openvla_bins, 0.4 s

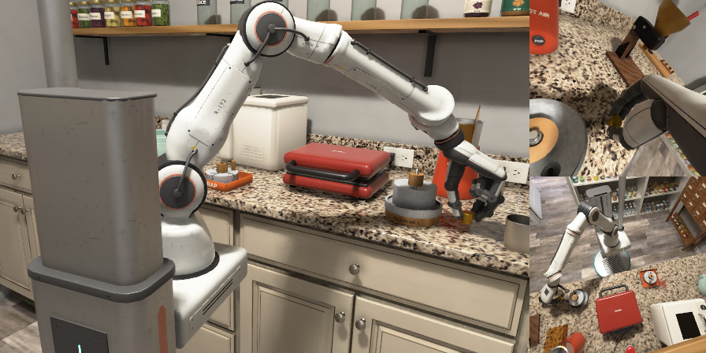R 503 88 1047, -1 96 28, 100 1 2, 22, tips 22 44 176, 34 87 178, 9 88 178, -14 58 82, -31 59 74. Base. Camera 425, 1 -96 -28

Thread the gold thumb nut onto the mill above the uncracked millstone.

126 60 111 128 128 128 13 129 132 127 128 126 128 128 126 128 128 130 127 128 128 128 128 128 128
